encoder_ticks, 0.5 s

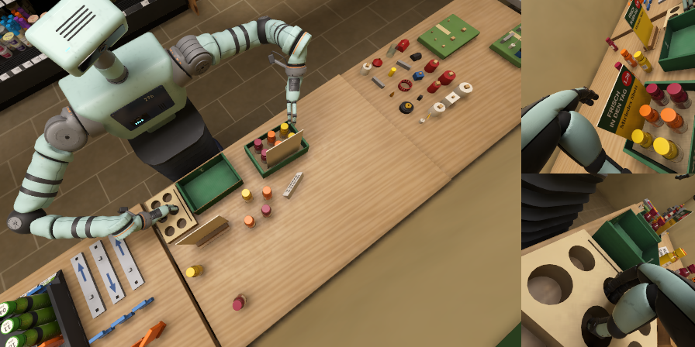R joints 42 70 -51 120 109 -60 -27, 371 -178 22, 0 1 -100, 2 100 1, 33, tips 13 16 105, 18 62 105, 4 62 105. L joints -3 77 39 116 131 -102 17, 379 418 243, 0 0 -100, -81 58 0, 81, tips 13 31 89, 18 -110 90, 3 -111 91. Torso joints 220. Base. Camera 743 86 956, -30 14 -95, 58 81 -6
2521,2850,1466,3418,3284,1364,1743,33,13,16,105,18,62,105,4,62,105,2017,2919,2491,3365,3537,892,2244,81,13,31,89,18,-110,90,3,-111,91,220,0,0,2048

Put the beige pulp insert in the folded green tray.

2519,2849,1465,3419,3279,1366,1744,16,13,25,105,18,52,105,4,52,105,2017,2919,2490,3365,3537,892,2244,81,13,31,89,18,-110,90,3,-111,91,220,0,0,2048
